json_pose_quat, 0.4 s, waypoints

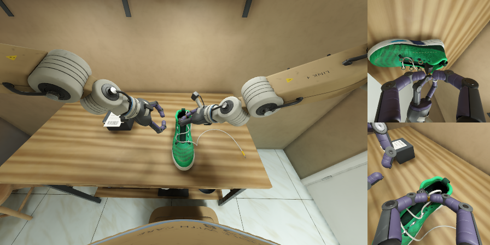R 478 -4 141, 54 57 -62, 73 -68 1, 2, tips 0 -10 129, 0 9 130. L 439 76 165, 42 -49 -76, 91 22 36, 13, tips 0 15 130, 0 -14 130. Base. Head 0 48. Camera 105 0 520, 67 0 -75, 0 -100 0
{"right": {"position": [0.478, -0.004, 0.141], "rotation": [0.170, -0.824, -0.363, -0.400], "gripper": 0.002, "thumb": [0.000, -0.010, 0.129], "index": [0.000, 0.009, 0.130]}, "left": {"position": [0.439, 0.076, 0.165], "rotation": [0.341, 0.624, 0.702, -0.046], "gripper": 0.013, "thumb": [0.000, 0.015, 0.130], "index": [0.000, -0.014, 0.130]}, "base": [0.000, 0.000, 0.000], "head": [-0.002, 0.837]}

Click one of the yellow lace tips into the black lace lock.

{"right": {"position": [0.478, -0.004, 0.142], "gripper": 0.026, "thumb": [0.000, -0.021, 0.130], "index": [0.000, 0.021, 0.131]}, "left": {"thumb": [0.000, 0.016, 0.129], "index": [0.000, -0.015, 0.130]}, "head": [-0.002, 0.835]}
